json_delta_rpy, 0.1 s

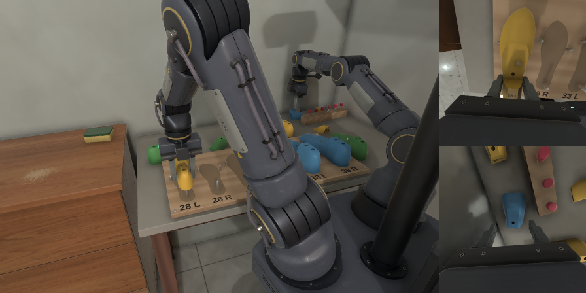R 689 -373 64, 10 -3 -99, -94 31 -11, 70. L 392 298 74, 0 0 -100, -17 -99 0, 41. Base. Camera -195 458 499, 79 -38 -49, -45 -89 -3

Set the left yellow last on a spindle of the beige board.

{"right": {"position": {"x": 0.4, "y": 0.9, "z": -7.1}, "rotation": {"roll": 0.0, "pitch": 0.0, "yaw": -1.0}}, "left": {"position": {"x": 0.5, "y": 0.8, "z": -2.0}, "grip": 0.28}}
